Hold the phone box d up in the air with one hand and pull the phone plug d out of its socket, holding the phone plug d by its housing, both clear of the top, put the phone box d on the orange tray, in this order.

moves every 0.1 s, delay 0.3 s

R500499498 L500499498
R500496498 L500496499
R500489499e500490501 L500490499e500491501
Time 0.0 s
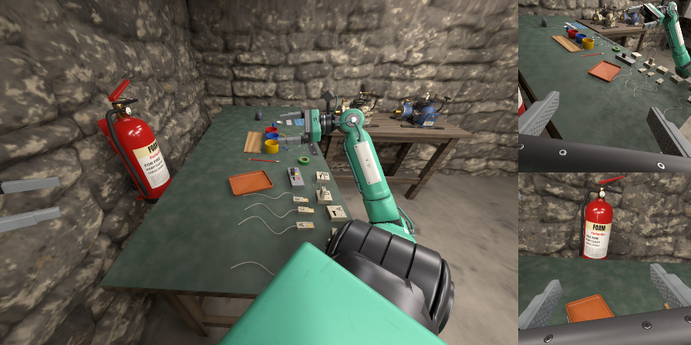C537 R516559391403519517511469594110e602619330 L395564314569529567570500428110e375613213

R500480499e500481501 L500481499e500482501
R500474498e500476501 L500474498e500476501
R500473498e500475502 L500473498e499475502
R500474498e500476502 L500475498e500477501
R500480499e500479499 L500480499e501480500
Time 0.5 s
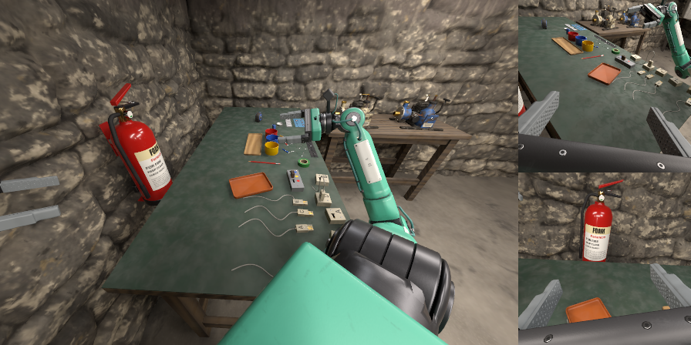C537 R516558391403519517511469594110e602619331 L395564314569529567570500428110e374614213

R500488498e499486497 L500488498e502487498
hold
hold
R500499499
hold
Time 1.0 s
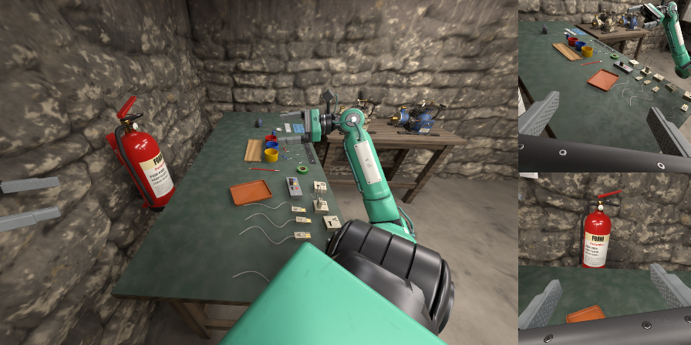C537 R516559391403519517511469594110e602619331 L395565314569529567570500428110e374614213

R501498498500500500492 L501499499500500500493
R507501496500500499500 L504500501499498498500
R516505494498500496492 L510501505496496496487
R526510491497501494500 L516502509492493493500
R533513489496501493492 L520502512490491491493
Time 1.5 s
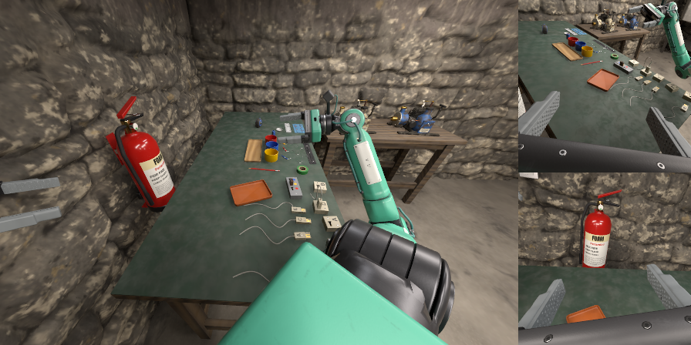C537 R516559391403519517511469594102e602619330 L395565314569529567570500428103e375613213

R538517487495501492500 L522504514489489490500
R540520487494501490492 L523505515488488490492
R542522486494501489500 L523505516488488489500
R542524486494501489492 L523504516488488489493
R541526486494501490500 L524504516488488489500e508501516
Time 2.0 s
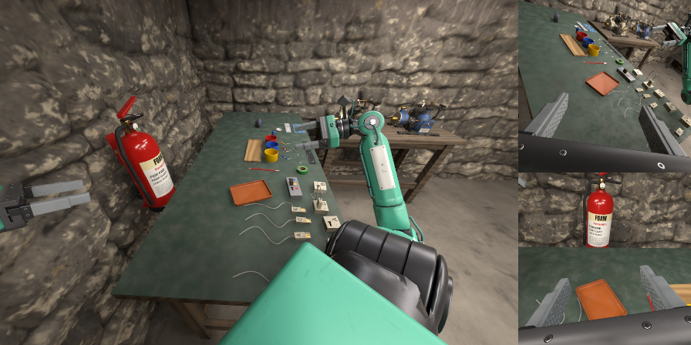C537 R532567387407531517509474596078e605621324 L405567321562531572578478442081e376614215

R540528487494501490492e514498476 L524504515488488489493
R539531487494501489500e520493471 L525505515488488489500
R537533487494501489500e526486466 L524505515488488490493
R533536487494501489500e528481462 L524505515488488489500
R530538488494501490500e523482464 L523504515488488489493
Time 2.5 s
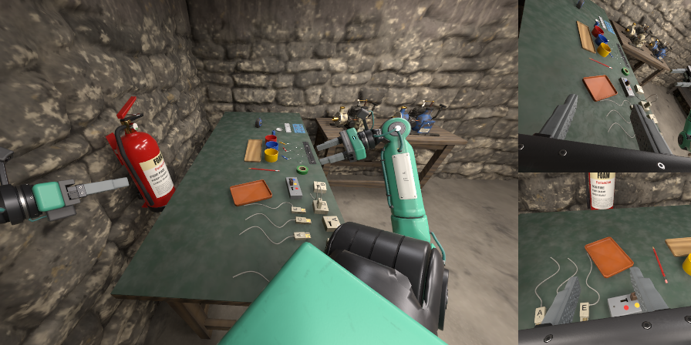C537 R553581381414550515507483598062e611622313 L417570331553536577581452467067e379615221

R526542490494501490500e514490471 L523505515488488489500
R521544491494501489500 L524506515488488489492
R514545493494501490500 L523506515488489490500
R508542495495501491500 L522504514488489490500
R503538496496501492500 L520504512490490491500
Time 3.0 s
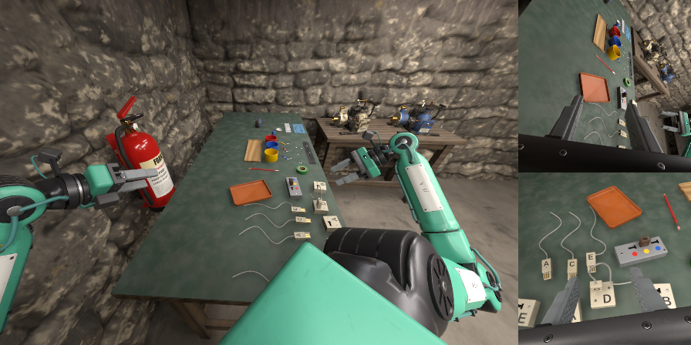C537 R569601376426566510507492599062e622615295 L429573340544544579573432497045e384614232

R500531497496500493500 L517503509492492492500
R499520497497500495500 L511502505494494495500
R499508498
L501499499
hold
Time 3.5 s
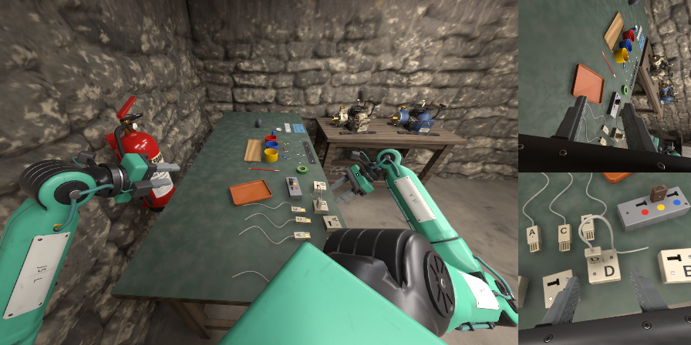C537 R572621375436577505507500600062e623616288 L440575347538551577560423522045e391613243

hold
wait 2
R500497498 L500498497
hold
hold
R500499499
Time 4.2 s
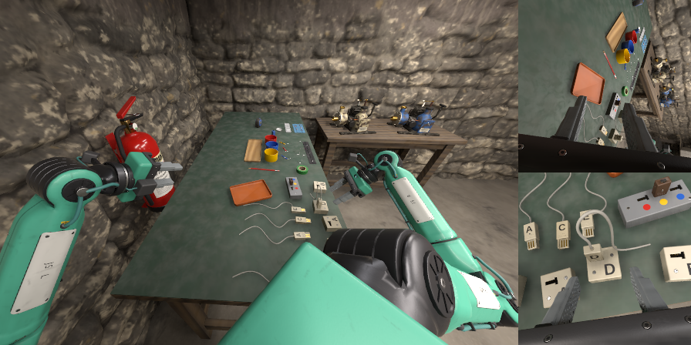C537 R572623374437578505507500600062e624616287 L440576347537552577559423524045e392612244

hold
R498501499
R492507499
R486515499
R483522498500501499500
R484524499
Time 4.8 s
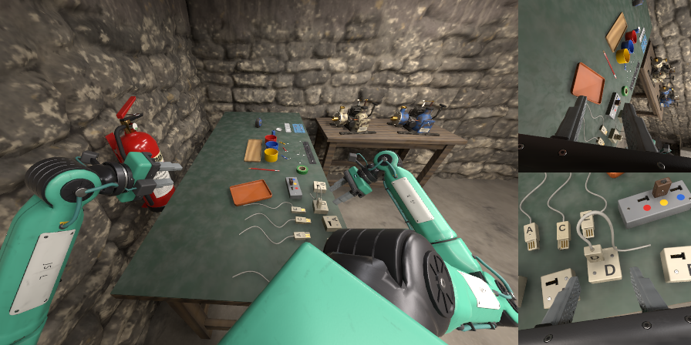C537 R571623374437578505507500600062e624616288 L440575347537552577559423524045e392612244

R488523499
R493520499
R497515498
R499510498
R500505499
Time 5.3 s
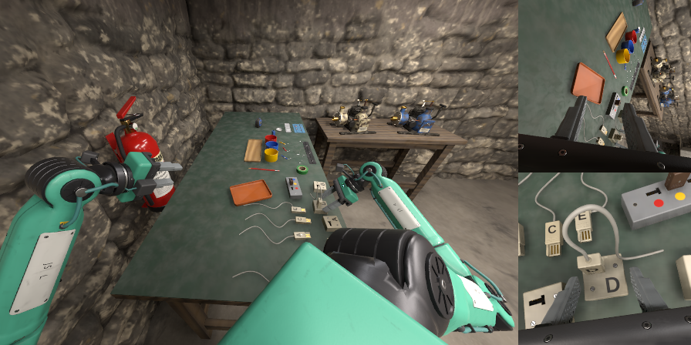C537 R564635374438578505508500600062e621619286 L440575347537552577559423524045e392612244

R500501499
R500499499
R500499499501500500460
R500499499501500500460
R500499499500500500460
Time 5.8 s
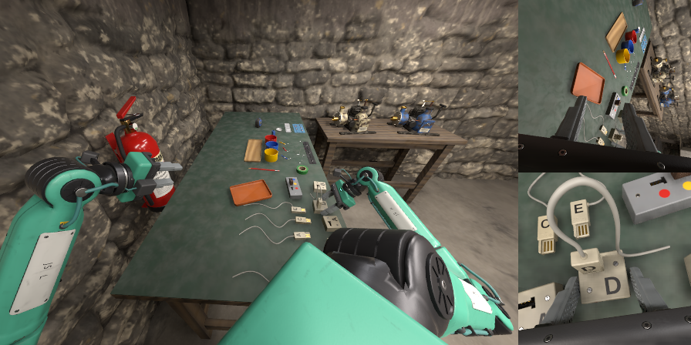C537 R563639374438578505508500600062e620621285 L441575347537552577559423524045e392612244

R500499499500500500490
R500499499500500500490
R500499499500500500490
hold
hold
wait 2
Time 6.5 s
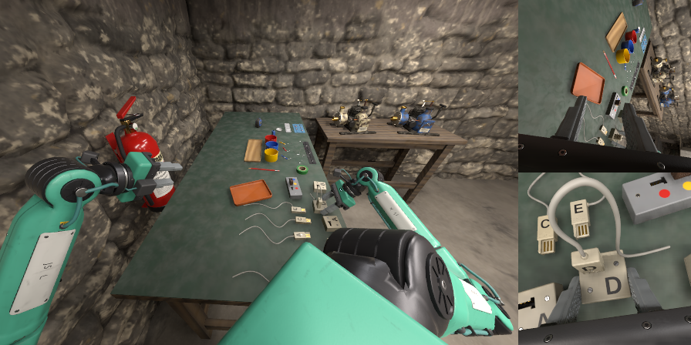C537 R563639374438578505508500600054e620621285 L441575347537552577559423524045e392612244

R498488499 L504498501498498498500
R494476499502500500500 L510498504496496496500
R486467501505499499500 L515498506493494494500
R476464502507498499500 L516499507492492493500
R465464504510497498500 L519499508491491491500
R456466505511497498500 L520500509490490491500
R451470506512497498500 L520500509490490491500
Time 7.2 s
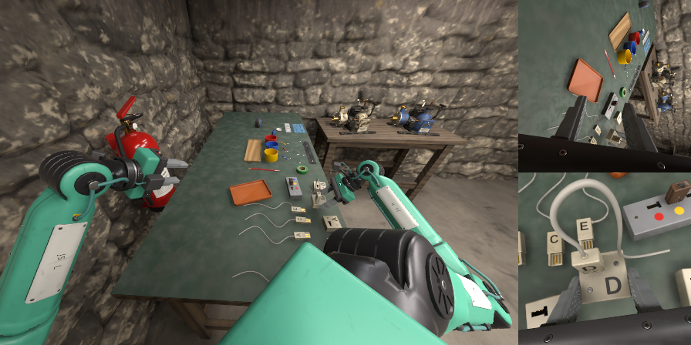C537 R559629375438578508507495600054e621619287 L445575349536555575552421533045e395611248

R448474506512497498500 L521500510490490491500
R446478506512497498500 L521501510490490491500
R446480506512497498500 L521502510490491491500e517489517
R445482507512496498500 L521503510490491491500e509484514
R444483506512496498500 L520504510489490491500e505481513
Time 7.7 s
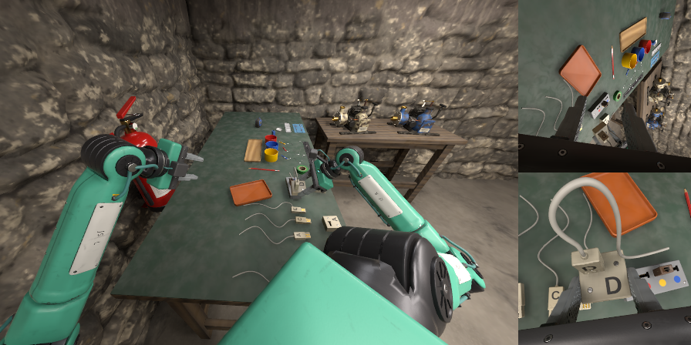C537 R535614378441578521501476597054e620616302 L456575355532563571531422555045e404607258

R444485506512497498500 L519505511490490491500e504481512
R445486506512497499500 L519506511490491491500e505481512
R446487507511497499500 L516508511491491492500e504483510
R448488506511497498500 L514509510491492492500e503485508
R455490505510497498500 L510509508493493493500e503489506
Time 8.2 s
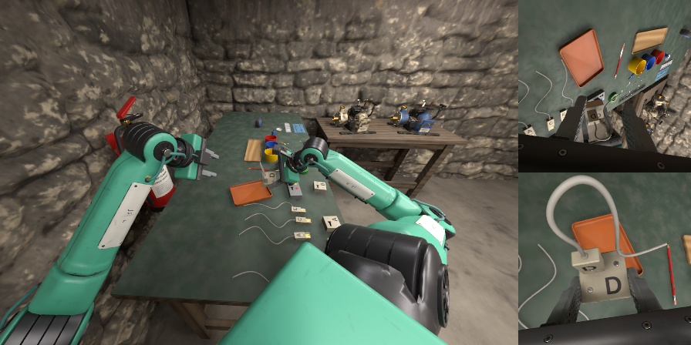C537 R506606381443575533495456590054e616604326 L466579361531570564507431572045e409600265

R465492503507497499500 L507508505494495495500e503493504
R481495501504499500500 L504504502497497497500e502495503
Le501498501
hold
hold
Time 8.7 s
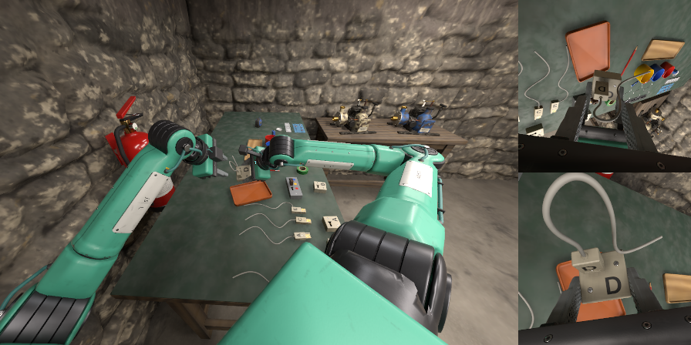C537 R483602383443571542489442581054e608568350 L472584366532575558490442581045e411593269

hold
L504507503500500500491e499496501
L509515509e500493503
L511520513500501501500e505496504
L512520513e510500505
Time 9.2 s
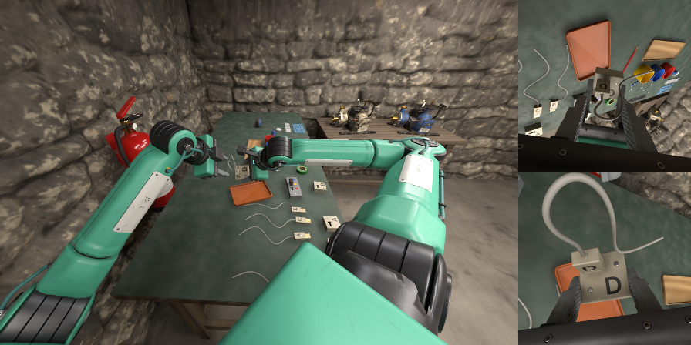C537 R483602384443570543490442581054e606563351 L472584367533575558489442581045e411593269

L511519512e508497505
L509516510500500500500e503491505
L505511507
L503507505
L502503502
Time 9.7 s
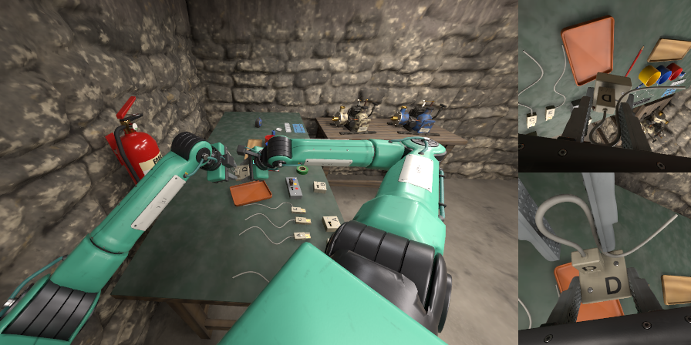C537 R483602384443570543490442581054e606563351 L478595374532575558490442581036e412591270

L501501500
hold
L500499498500500500464
hold
L501500498
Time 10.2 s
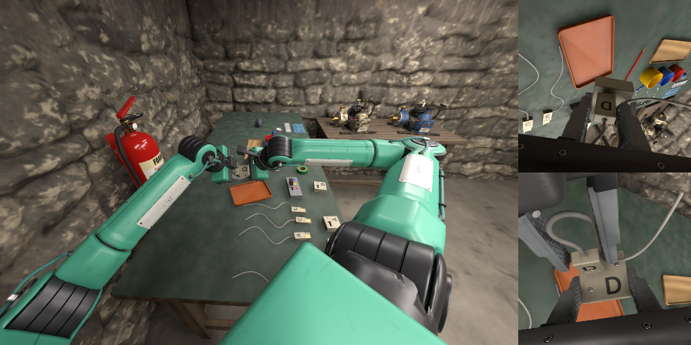C537 R483602384443570543490442581054e606563351 L479598377532575558490442581036e413590271

hold
hold
hold
hold
hold
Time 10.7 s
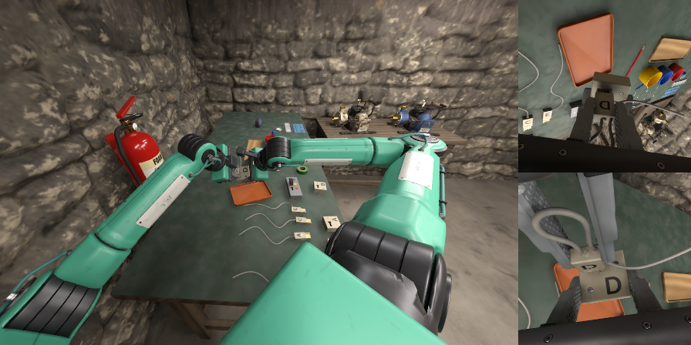C537 R483603384445571544489442581054e606561352 L479596376533575558490442581024e413589271

hold
L499503497
L498500496
L499497493
L499494491
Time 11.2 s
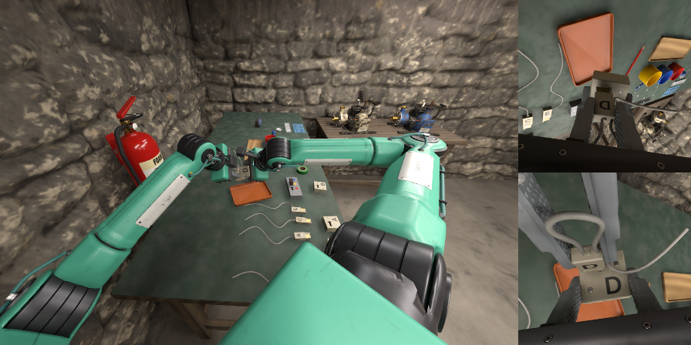C537 R483603384445571544489442581054e606561352 L479596376533575558490442581025e413589271

L498490488
R501497500500500501500 L498484486
L498479483
L499478483
L498484488
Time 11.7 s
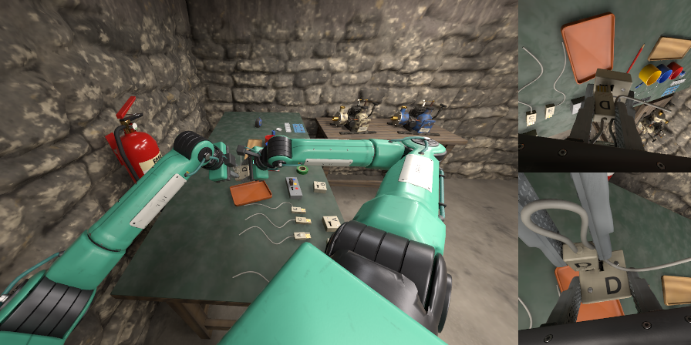C537 R482602384443570543489442581054e606563351 L478592373532575557490442581025e411588271

hold
L500498498
hold
hold
hold
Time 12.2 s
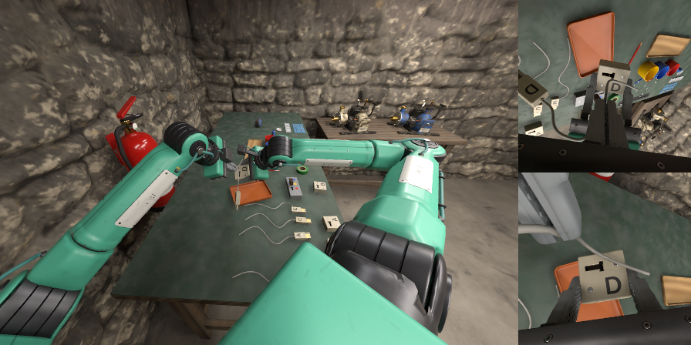C537 R483602384443570543489442581054e607564351 L478585368532575558490442581002e408586270

hold
hold
hold
hold
hold
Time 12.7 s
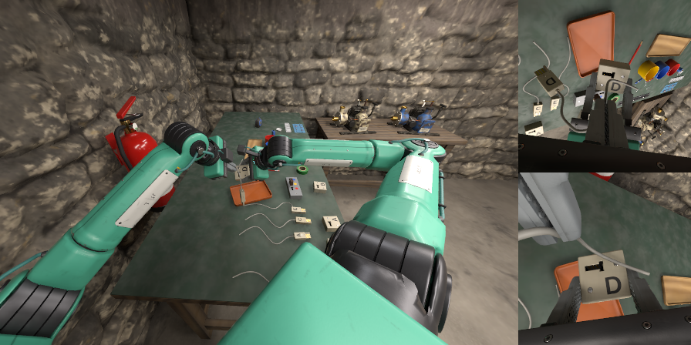C537 R483602384443570543489442581054e607564351 L478585368532575557490442581002e408586270

hold
hold
hold
hold
hold
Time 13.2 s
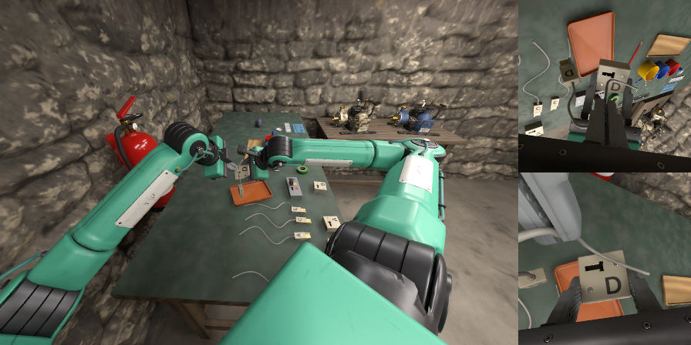C537 R483602384443570543489442581054e607564351 L478585368532575557490442581002e408586270

hold
hold
hold
hold
hold
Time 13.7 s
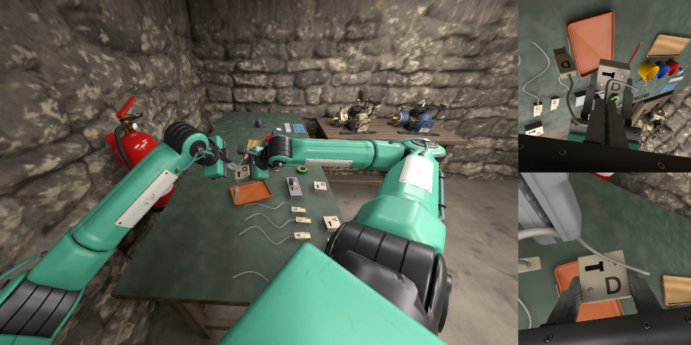C537 R483602384443570543489442581054e607564351 L478585368532575557490442581002e408586270

hold
hold
hold
hold
hold
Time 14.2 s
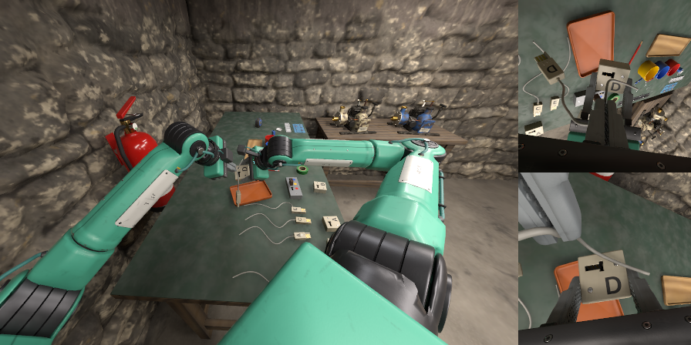C537 R483602384443570543489442581054e607564351 L478585368532575557490442581002e408586270

hold
hold
hold
hold
hold
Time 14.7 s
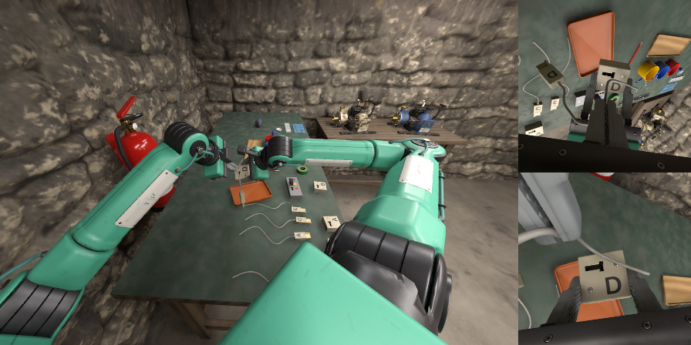C537 R483602384443570543489442581054e607564351 L478585368532575557490442581002e408586270

hold
hold
hold
hold
hold
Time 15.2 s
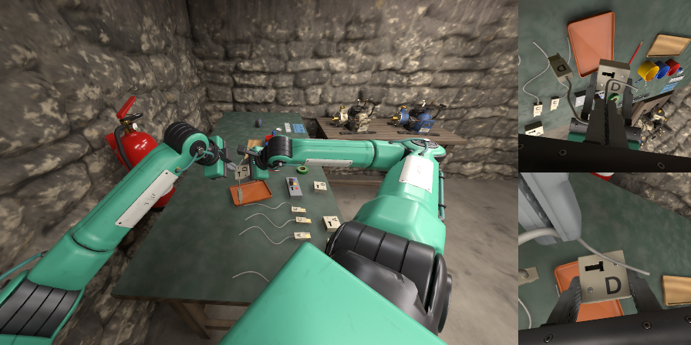C537 R483602384443570543489442581054e607564351 L478585368532575557490442581002e408586270

hold
hold
hold
hold
hold
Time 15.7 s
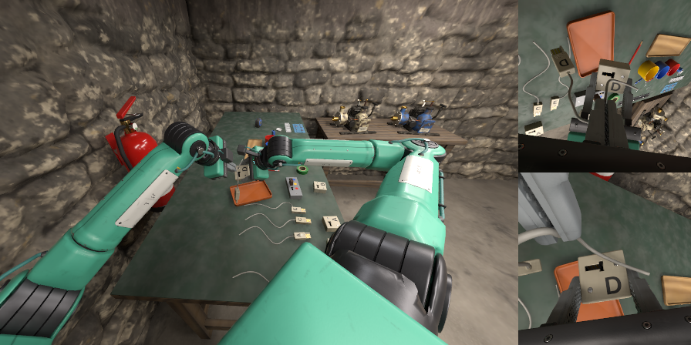C537 R483602384443570543489442581054e607564351 L478585368532575557490442581002e408586270

hold
hold
hold
hold
hold
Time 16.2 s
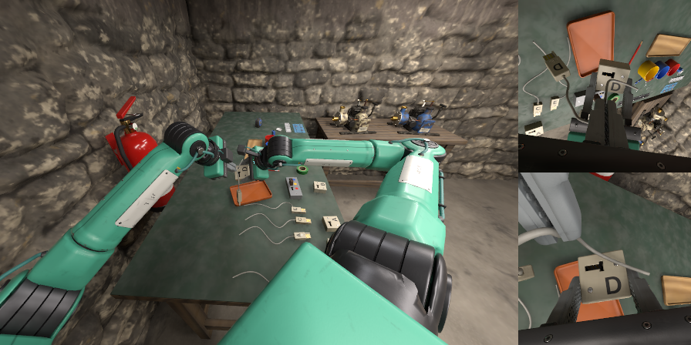C537 R483602384443570543489442581054e607564351 L478585368532575557490442581002e408586270

hold
hold
hold
hold
hold
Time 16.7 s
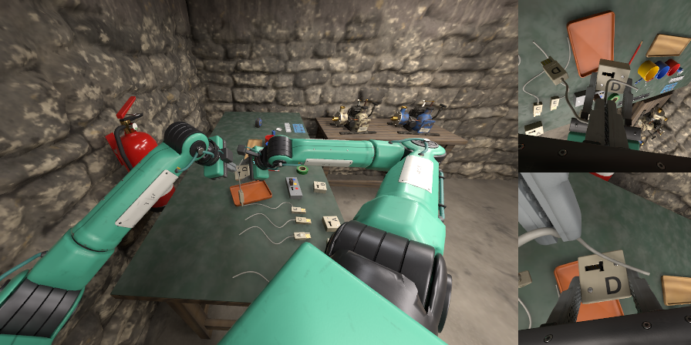C537 R483602384443570543489442581054e607564351 L478585368532575557490442581002e408586270

hold
R510501502500501500500e506538491 L491499495501502503500
R518504506499502501500e509564482 L482501491501504506500
R518507508496506503500e505554483 L478505489501507509500
R513509508494510504500 L479509490502510512500
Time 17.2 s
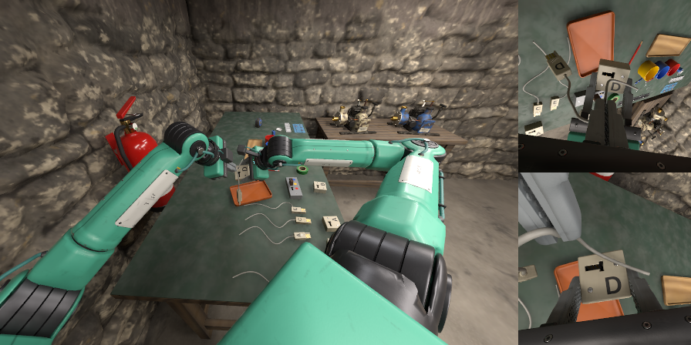C537 R483602384443570543489442581054e607564351 L478586368532575557491442581002e408586270

R506510508493513504500 L480513490503511515500
R503512509492514505500 L480517491503511516500
R502513509492514506500 L482518491503512516500
R501514507492513506500 L483519492503512516500
R500514506492513506500 L484519492503512516500
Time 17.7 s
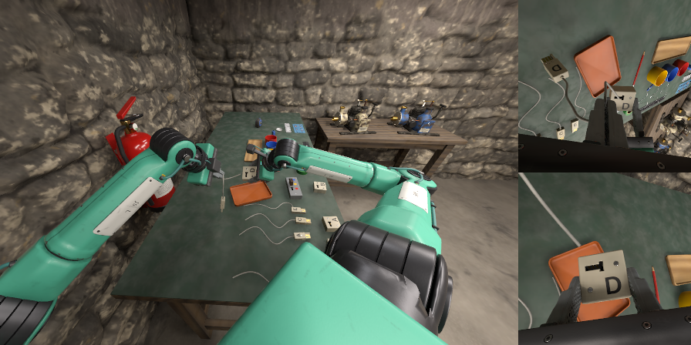C537 R489607389446571545505450586054e609586345 L467591363525579556515440578002e401584266

R499514506491514506500e494505504 L485520492502512516500
R499515505491514506500 L485521492502512516500
R499514505492514505500 L486521492503512516500
R499515503492514505500 L486521492503512516500
R499515503492514506500 L487521492503512516500
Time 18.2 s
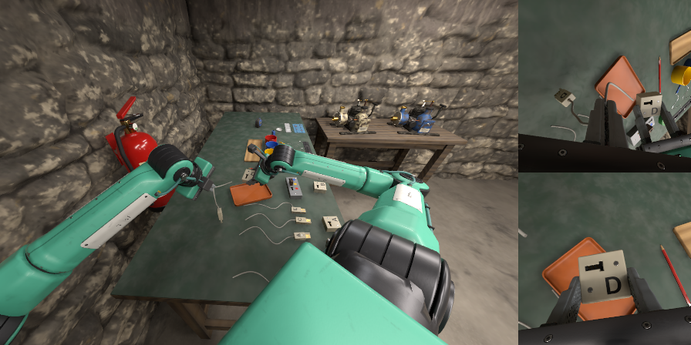C537 R489615393449573546532466589054e607589346 L458601359513583555549446569002e394583261

R499515502492514506500 L487521492503512516500
R499515502492513505500 L488521492503512516500
R499515501492513505500 L488521491503512516500
R500515501492512505500 L488521491503512515500
R500513500493511505500 L489521490503511515500
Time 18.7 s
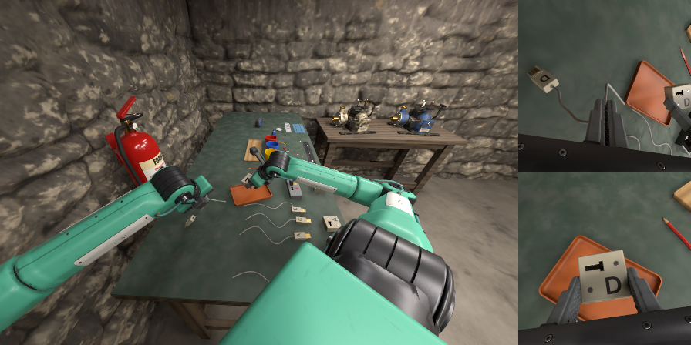C537 R489623396454575547556484581054e603599345 L451613356501582557576462552002e388583256

R500512499495509504500 L489521490503511516500
R500513499497506502500 L490520490503512516500
R500513499 L490519490502511515500
R500508499 L492518490502509512500
R500502499500500500500 L493515490502507509500
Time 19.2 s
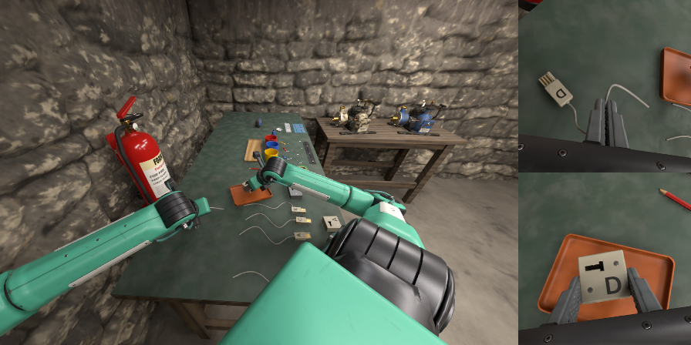C537 R489631397457577546572499570054e599609342 L445624352491578562593485533002e384582252

L495509493e496499496
hold
L500499499500500500500
hold
L500499498
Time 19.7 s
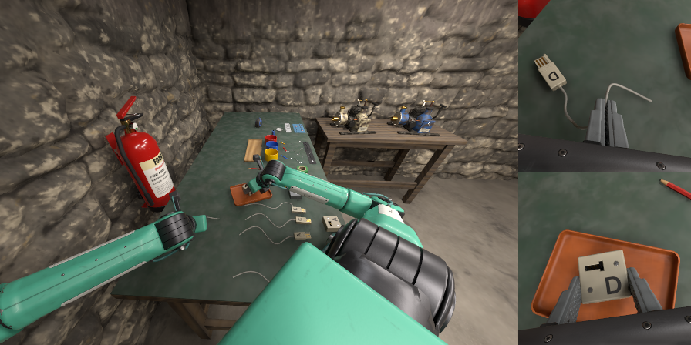C537 R488635397457578546572499569054e598611341 L441632348487574566598500520002e381582248

R500500498 L500501498
R501502498500500501500 L500503499
R501504499 L500504499
R500504499 L500503499
R499504499 L500503499
R500504499 L500503499
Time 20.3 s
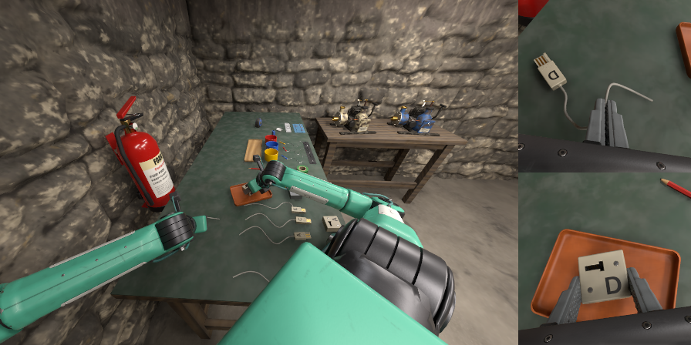C537 R489635397457578546572500569054e598611341 L442633348487574566598500520002e381582248

R500504499 L500504499
R501504498 L500503499
R501505498
R500499499 L500498499
hold
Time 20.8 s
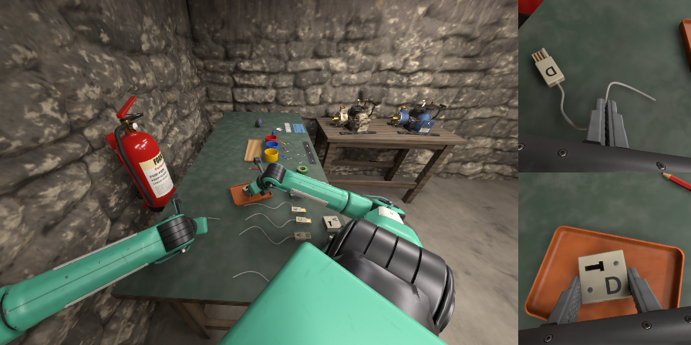C537 R488638397456577546572500569054e598612340 L441635348487574565598500520002e381584248

hold
hold
R501499498
hold
R501499498500500500516 L500499499500500500539
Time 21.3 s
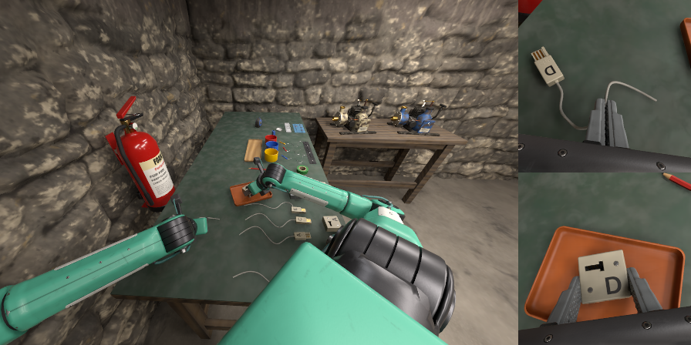C537 R488638397456577546572500569054e598612340 L441635348487574565598500520002e381584248

hold
hold
hold
hold
hold
R500493499 L501494496
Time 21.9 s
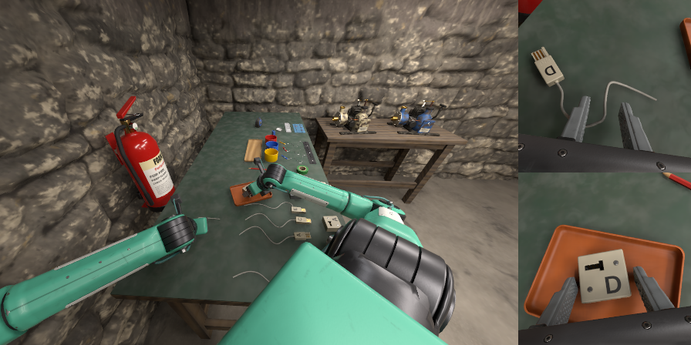C537 R489638397456577546572500569070e598612340 L441635348487574565598500520041e381584248

R501483498 L501485491
R504471495 L502475486
R507462491 L503466483
R510457488 L503460481e492477497
R512456486 L503456482e492474497
R512461486 L503460484e493477497
